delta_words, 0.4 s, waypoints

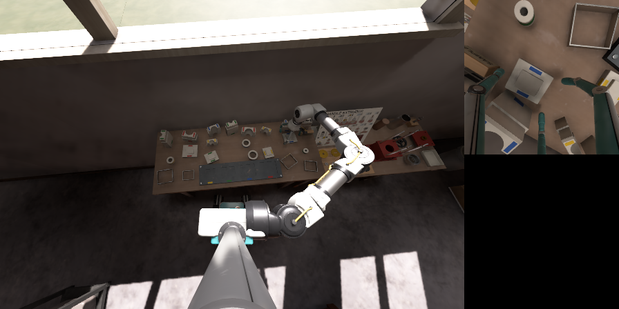R 393 1014 530, 0 100 0, -98 0 -17, 126, tips 0 -97 200, 48 28 201, -48 28 201. Base. Camera 1060, -1 93 36, 100 1 0

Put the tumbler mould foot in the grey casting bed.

R right 1 down 6 away 1 close 5t500500500i497498499m503498499
